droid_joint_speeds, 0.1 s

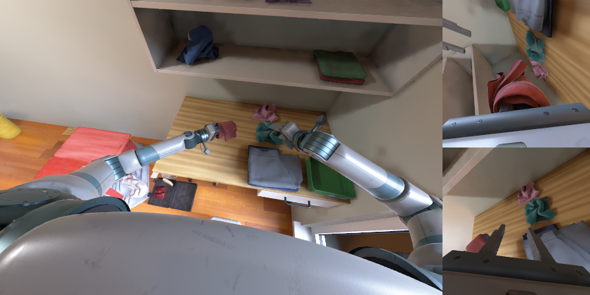R joints 35 48 -55 133 21 -73 101, 587 -170 1098, 70 26 -67, -26 -78 -57, 60. L joints 28 36 -60 93 144 -3 149, 658 40 1010, 62 -77 -16, 16 32 -93, 4. Torso joints 931. Base. Head 10 58. Camera 123 12 1642, 52 9 -85, 17 -98 0

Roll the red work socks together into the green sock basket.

[0.00, 0.00, 0.00, 0.00, 0.00, 0.00, 0.00, 0.53, -0.08, -0.06, 0.12, -0.19, -0.36, -0.13, -0.42, 1.00, 0.000, 0.000, 0.000, 0.00, 0.00, 0.00]
